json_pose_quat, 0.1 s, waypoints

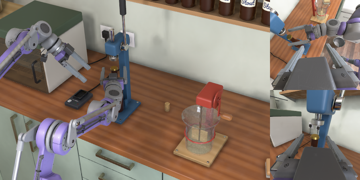R 721 49 237, 83 55 -5, 55 -83 1, 80. L 554 67 311, 30 -58 -76, -88 -47 0, 80. Camera -552 -908 1264, 67 45 -58, 53 -84 -4
{"right": {"position": [0.721, 0.049, 0.237], "rotation": [0.197, -0.694, -0.212, -0.659], "gripper": 0.080}, "left": {"position": [0.554, 0.067, 0.311], "rotation": [0.180, 0.804, -0.484, 0.296], "gripper": 0.080}}

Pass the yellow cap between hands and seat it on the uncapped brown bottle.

{"right": {"position": [0.695, 0.033, 0.237], "rotation": [0.195, -0.695, -0.208, -0.660]}, "left": {"rotation": [0.181, 0.804, -0.483, 0.296]}}
